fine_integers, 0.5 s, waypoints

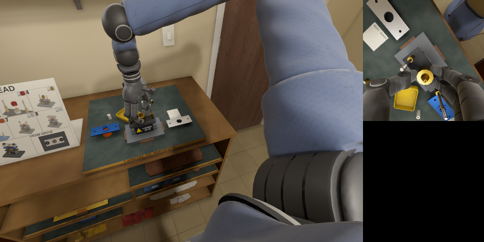R 641 -200 120, 0 0 -100, -55 84 0, 25, tips 0 -23 175, 15 24 177, -15 24 177. Base. Camera 123 -53 587, 58 -41 -70, -57 -82 0
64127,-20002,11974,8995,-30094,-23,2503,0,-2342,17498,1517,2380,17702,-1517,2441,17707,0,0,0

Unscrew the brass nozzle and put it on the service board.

64137,-19875,12056,18951,-25015,-62,1003,0,-1381,17141,1517,1621,17447,-1517,1681,17449,-21,-25,-3
